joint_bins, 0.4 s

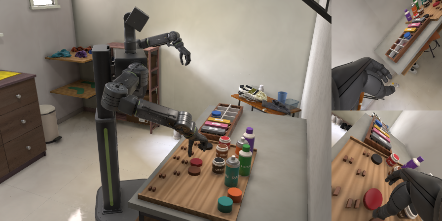R joints 87 117 -106 106 119 -46 -58, 302 -517 73, 1 1 -100, 87 50 1, 67, tips 12 0 104, 20 79 105, 5 79 105, -9 34 55, -18 33 50. L joints 141 87 -123 115 -69 70 163, 429 331 273, 0 0 -100, -71 71 0, 15, tips 13 -25 105, 20 -53 105, 5 -54 105, -9 -34 55, -18 -33 50. Torso joints 687. Base. Camera -16 -1639 734, 15 92 -37, 99 -16 0

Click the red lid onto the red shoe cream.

129 123 118 124 129 135 122 213 128 128 128 128 128 128 128 128 128 128 128 128 128 128 128 128 128 128 128 128 128 128 49 128 128 128 128 128 128 128 128 128 128 128 128 128 128 128 128 128 128 128
